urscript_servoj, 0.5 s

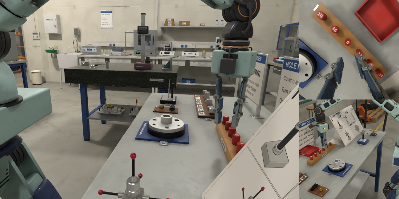R joints -9 47 0 73 1 61 -46, 631 93 103, 0 1 -100, 81 -59 0, 33. Torso joints 388. Base. Camera 440 -460 301, -4 96 -26, 100 5 2
servoj([-0.1548, 0.8127, -0.0078, 1.2696, 0.0135, 1.0564, -0.7972])
rq_move(194)
set_torso([0.388])
set_base([0.000, 0.000, 0.0000])

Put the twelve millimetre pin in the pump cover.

servoj([-0.1169, 0.8921, -0.0030, 1.1546, 0.0055, 1.0841, -0.8540])
